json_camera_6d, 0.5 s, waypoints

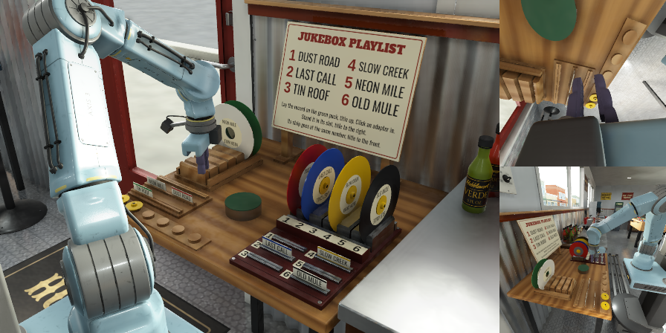R -105 -4 1169, 4 90 43, -22 43 -88, 16. Base. Camera 647, -3 -90 -44
{"arm": {"position": [-0.105, -0.004, 1.169], "rotation": [0.974, 0.061, -0.217, -0.222, 0.427, -0.876], "gripper": 0.016}, "base": [0.000, 0.000, 0.000]}

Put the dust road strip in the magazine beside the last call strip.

{"arm": {"position": [-0.218, 0.045, 1.235], "rotation": [0.754, 0.261, -0.603, -0.656, 0.351, -0.668], "gripper": 0.016}, "base": [0.000, 0.000, 0.000]}
